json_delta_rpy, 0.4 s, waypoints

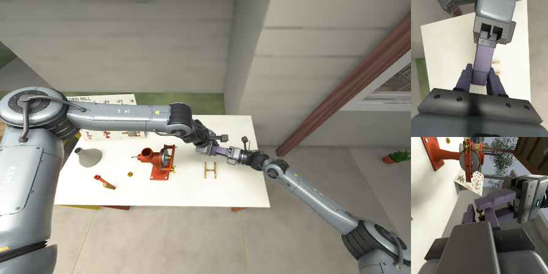R 519 45 255, 9 99 -7, -27 9 96, 25. L 516 38 263, 23 -37 -90, -96 6 -26, 34. Base. Camera 227 15 829, 52 12 -85, 22 -98 0

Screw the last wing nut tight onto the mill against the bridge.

{"right": {"position": {"x": -0.1, "y": -0.1, "z": 0.0}, "grip": 0.00}, "left": {"position": {"x": 0.0, "y": 0.0, "z": 0.1}, "grip": 0.00}, "base": {"forward": 0.0, "left": 0.1, "turn_left": 0.0}}
